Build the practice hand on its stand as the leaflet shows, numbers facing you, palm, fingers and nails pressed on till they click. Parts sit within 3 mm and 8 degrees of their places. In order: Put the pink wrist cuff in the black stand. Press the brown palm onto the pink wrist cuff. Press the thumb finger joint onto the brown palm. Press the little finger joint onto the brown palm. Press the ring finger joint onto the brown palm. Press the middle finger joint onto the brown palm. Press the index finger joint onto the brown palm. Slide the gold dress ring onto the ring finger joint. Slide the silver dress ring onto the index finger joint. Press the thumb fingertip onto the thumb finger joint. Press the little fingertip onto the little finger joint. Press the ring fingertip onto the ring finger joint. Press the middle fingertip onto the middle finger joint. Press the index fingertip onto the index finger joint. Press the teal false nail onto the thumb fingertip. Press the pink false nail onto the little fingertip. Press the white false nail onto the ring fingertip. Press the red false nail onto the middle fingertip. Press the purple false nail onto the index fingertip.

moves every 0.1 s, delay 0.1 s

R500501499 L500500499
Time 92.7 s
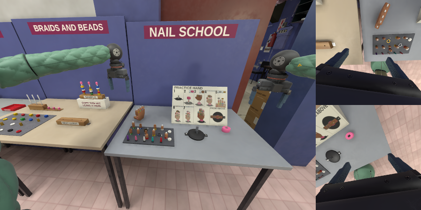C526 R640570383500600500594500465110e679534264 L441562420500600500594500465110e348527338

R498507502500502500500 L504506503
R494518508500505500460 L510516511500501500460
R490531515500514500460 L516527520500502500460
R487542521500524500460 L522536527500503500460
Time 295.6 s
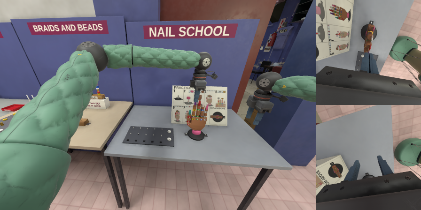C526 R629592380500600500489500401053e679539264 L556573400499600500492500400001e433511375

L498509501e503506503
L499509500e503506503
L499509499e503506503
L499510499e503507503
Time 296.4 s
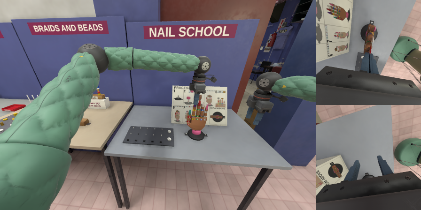C526 R629592380500600500489500401053e679539264 L556576401500600500492500400001e433513376

L498504500
L498499499
hold
hold
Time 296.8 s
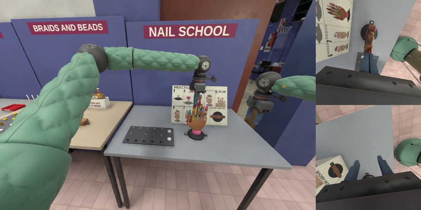C526 R629592380500600500489500401053e679539264 L556576401499600500492500400001e433513376

L498499499
hold
L499499499500500500513
hold
hold
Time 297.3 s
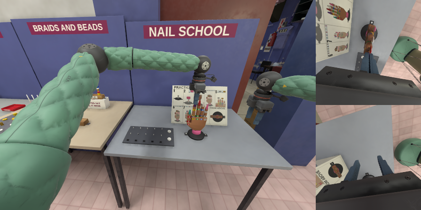C526 R629592380500600500489500401053e679539264 L556576401500600500492500400001e432513376

hold
L498500500
hold
hold
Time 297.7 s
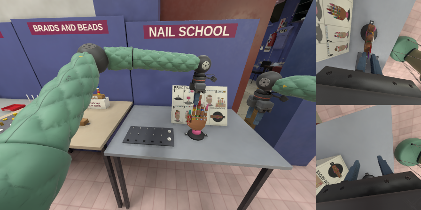C526 R629592380500600500489500401053e679539264 L556576401500600500492500400014e432513376

hold
L496490499
L489480498500500500536
L473477495e478491494
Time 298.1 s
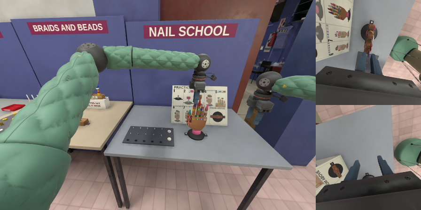C526 R629592380500600500489500401053e679539264 L554571400499600500492500400014e430511375

L458481492e464493492
L450483490e455497490
L449487490e455501489
L452489491e458502489
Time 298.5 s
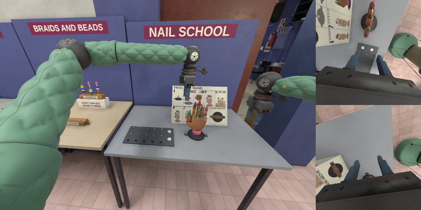C526 R629592380500600500489500401053e679539264 L538565398500600500492500400050e417509372

L458492492e463504490
L471497494e476504494
L484500496e488504498
L494501498e497502500
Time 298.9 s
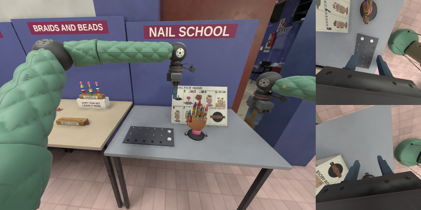C526 R629592380500600500489500401053e680539264 L523562395500600500492500400050e401510367

L498501499
L499501499500500500500
hold
hold
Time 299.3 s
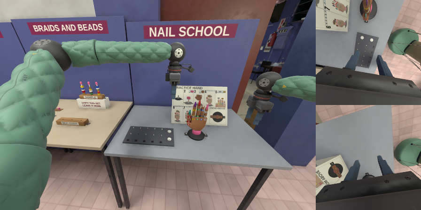C526 R629592380500600500489500401053e679539264 L522562395500600500492500400050e399510366

hold
L501500499
hold
hold
hold
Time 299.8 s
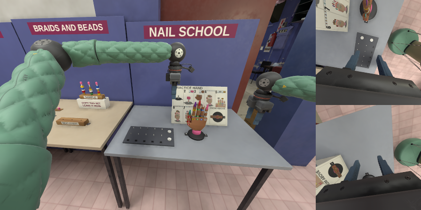C526 R629592380500600500489500401053e679539264 L522562395500600500492500400050e399510366

hold
hold
hold
hold
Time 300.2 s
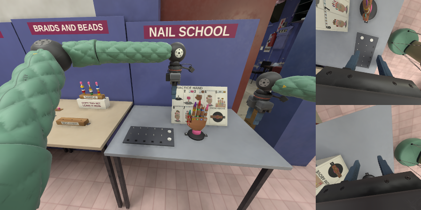C526 R629592380500600500489500401053e679539264 L522562395500600500492500400050e399510366

hold
hold
hold
hold
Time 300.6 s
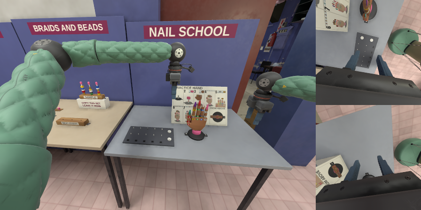C526 R629592380500600500489500401053e679539264 L522562395500600500492500400050e399510366

done
